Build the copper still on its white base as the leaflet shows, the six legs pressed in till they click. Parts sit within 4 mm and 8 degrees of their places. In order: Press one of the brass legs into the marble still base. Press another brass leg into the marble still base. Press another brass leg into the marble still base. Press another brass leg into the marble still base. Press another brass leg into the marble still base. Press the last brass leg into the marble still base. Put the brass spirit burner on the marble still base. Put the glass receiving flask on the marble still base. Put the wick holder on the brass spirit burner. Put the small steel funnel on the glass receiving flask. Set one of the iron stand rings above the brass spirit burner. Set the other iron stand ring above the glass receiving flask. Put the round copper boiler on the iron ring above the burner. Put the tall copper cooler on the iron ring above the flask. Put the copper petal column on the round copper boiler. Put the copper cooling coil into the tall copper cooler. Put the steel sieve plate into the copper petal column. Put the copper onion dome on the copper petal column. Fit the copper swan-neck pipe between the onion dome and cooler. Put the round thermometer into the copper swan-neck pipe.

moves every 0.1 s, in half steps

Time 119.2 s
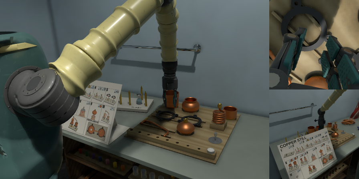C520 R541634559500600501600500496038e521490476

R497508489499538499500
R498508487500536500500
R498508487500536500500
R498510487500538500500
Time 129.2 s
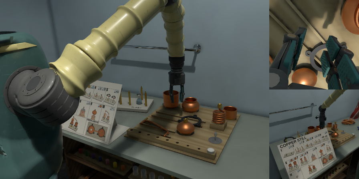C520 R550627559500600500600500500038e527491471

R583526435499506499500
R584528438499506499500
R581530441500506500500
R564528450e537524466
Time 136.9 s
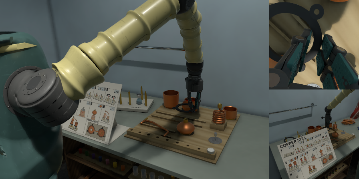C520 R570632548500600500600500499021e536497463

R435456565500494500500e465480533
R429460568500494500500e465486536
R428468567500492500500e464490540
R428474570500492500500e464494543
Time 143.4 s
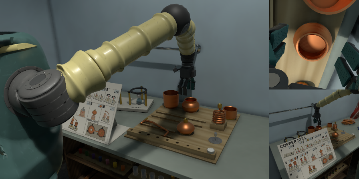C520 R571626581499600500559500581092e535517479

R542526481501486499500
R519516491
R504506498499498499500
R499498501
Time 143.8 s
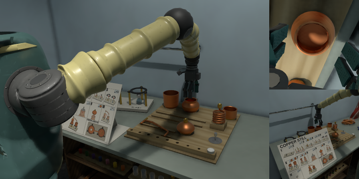C520 R575630580499600500555500584092e538521477

hold
R500498500
hold
R499510499
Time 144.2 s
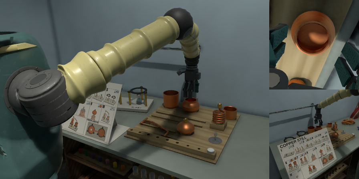C520 R575630580500600500555500584092e538520477

R497528497
R496540496
R497540497
R499528499
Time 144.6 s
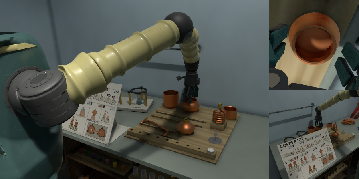C520 R575638579500600500555500584092e538524479

hold
hold
R500498500500500500460
R500500500500500500460
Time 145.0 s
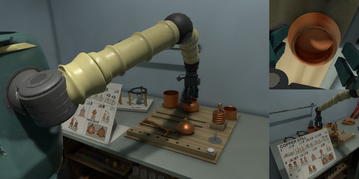C520 R575638579500600500555500584088e538525479

R499500501500500500460
R497498500500500500460
R499500499500500500490
R500498500500500500490
R500498500500500500490
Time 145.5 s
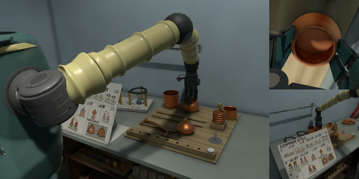C520 R575638579500600500555500584071e538525479

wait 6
R497498500
hold
hold
hold
R497472500
R496442502e501470484
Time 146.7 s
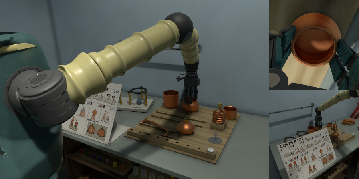C520 R574637579500600500555500584071e538523478

R489414503
R482402505
R469404513500498500500
R453418516500496500500
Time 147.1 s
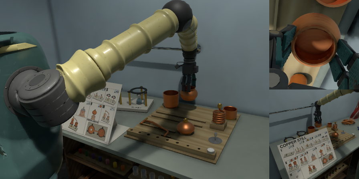C520 R570617581500600501554500584071e536512475

R430442523500496500500
R414464529500494500500
R405480533500494500500e470476524
R401486534499494501500e469482525
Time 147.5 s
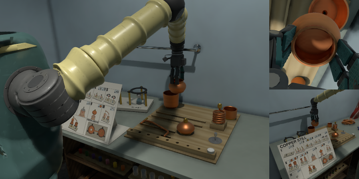C520 R553609587500600501551499586071e529503478

R401486534499494501500e464482527
R402486533500494500500
R401486534500492500500
R401486534500492500500
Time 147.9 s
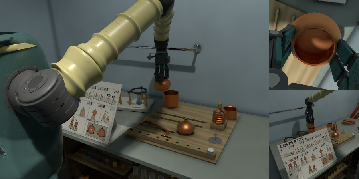C520 R531606594500600500546500589071e520499484

R401488534500494500500
R400492533501494501500
R400496533501494501500e460496532
R402498533500494500500e459502533
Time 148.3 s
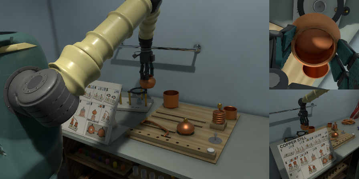C520 R512605600500600500542500591071e510497492

R402500533500494500500
R400498536500492500500
R401496534500494500500
R401498534501494501500
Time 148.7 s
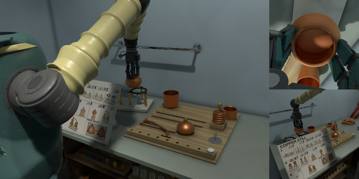C520 R487605609500600500537500593071e499497500

R402498533501492501500
R402500533500494500500e449512535
R402502533500494500500
R411508530500494500500
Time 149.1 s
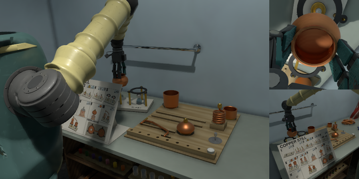C520 R466605616500600500533500595071e487499508

R436520520
R459528512501498501500
R485520505501498501500
hold
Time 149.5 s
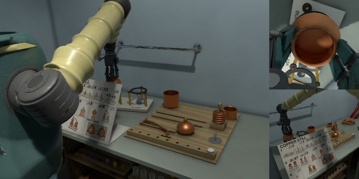C520 R456610619500600500531500595071e481503512

hold
R499496499
hold
R500502500
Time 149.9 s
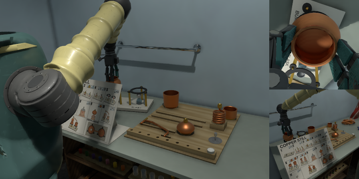C520 R456610619500600500530500595071e481503512

R503504500
R503506500
R501506499
R499508499
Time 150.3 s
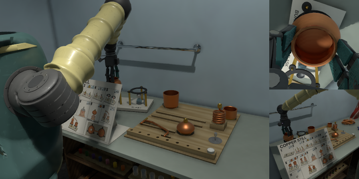C520 R457611619500600500530500595071e482504512

R500508500
R500508500
R500508500
R500508500
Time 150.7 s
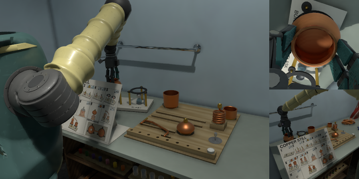C520 R457614619500600500530500595071e482505513

R500508500
hold
hold
R500502500500500500517
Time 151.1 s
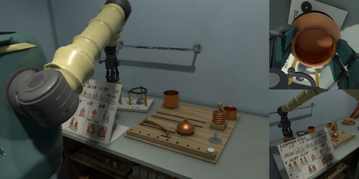C520 R457615619500600500530500595071e481505513

hold
hold
hold
hold
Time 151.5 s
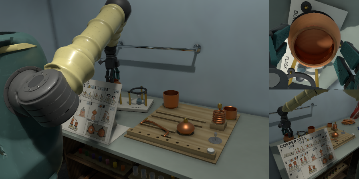C520 R457615619500600500530500595088e481506513

hold
R506476497500500500524
R517456494500502500500
R543460488500504500500
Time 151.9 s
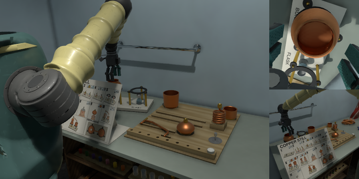C520 R459609618500600500531500595111e482503512

R567480483500506500500
R590502479500508500500e554496473
R599514474500508500500e561506475
R602520474500508500500
